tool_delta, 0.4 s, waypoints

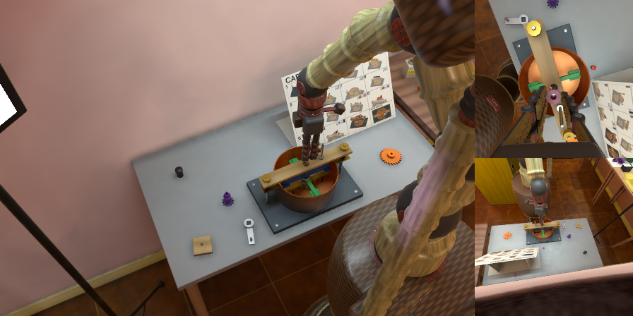R 140 1045 821, 1 100 0, -16 1 99, 27. Camera 2067, -5 79 61, 100 7 0

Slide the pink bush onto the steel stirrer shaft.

R500500510500500500494
